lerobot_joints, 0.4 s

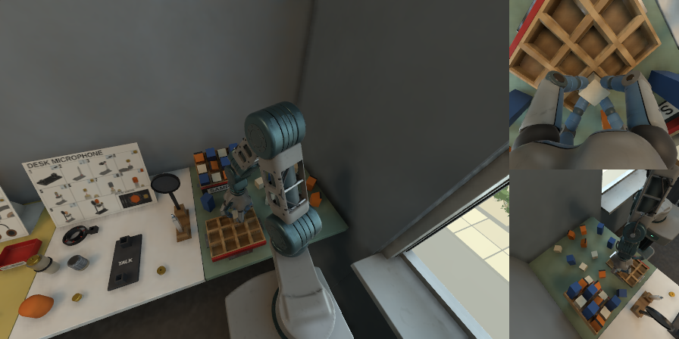R joints 8 -29 15 141 -4 23 20, 459 96 57, 0 8 -100, 100 6 1, 35, tips 0 -27 157, 28 0 157, 0 27 157, -27 0 157. Torso joints 587. Base. Camera 18 141 780, 67 -19 -72, -27 -96 0
{"j1.pos": 7.7, "j2.pos": -29.1, "j3.pos": 14.7, "j4.pos": 140.6, "j5.pos": -4.5, "j6.pos": 22.8, "j7.pos": 20.0, "grip.pos": 22, "thumb_x.pos": 0.0, "thumb_y.pos": -26.7, "thumb_z.pos": 156.9, "index_x.pos": 27.9, "index_y.pos": 0.0, "index_z.pos": 156.8, "middle_x.pos": 0.0, "middle_y.pos": 27.2, "middle_z.pos": 157.3, "ring_x.pos": -26.5, "ring_y.pos": 0.0, "ring_z.pos": 157.1, "t1.pos": 586.6, "forward.pos": 0.0, "left.pos": 0.0, "turn_left.pos": 0.0}

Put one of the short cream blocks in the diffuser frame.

{"j1.pos": 7.6, "j2.pos": -29.0, "j3.pos": 16.2, "j4.pos": 140.6, "j5.pos": -4.4, "j6.pos": 21.3, "j7.pos": 19.8, "grip.pos": 21, "thumb_x.pos": 0.0, "thumb_y.pos": -27.9, "thumb_z.pos": 156.9, "index_x.pos": 28.9, "index_y.pos": 0.0, "index_z.pos": 156.8, "middle_x.pos": 0.0, "middle_y.pos": 28.3, "middle_z.pos": 157.3, "ring_x.pos": -27.6, "ring_y.pos": 0.0, "ring_z.pos": 157.1, "t1.pos": 586.6, "forward.pos": 0.0, "left.pos": 0.0, "turn_left.pos": 0.0}
